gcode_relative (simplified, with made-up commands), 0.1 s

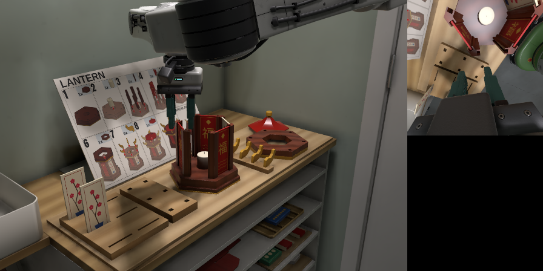R 724 149 194, 0 0 -100, -80 -60 0, 32. Base. Camera 91 784 527, 62 -69 -38, -75 -66 -1

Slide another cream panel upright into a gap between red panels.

G91 G1 X1.7 Y25.2 Z-2.7 A0.0 B0.1 C-4.5 S32.4
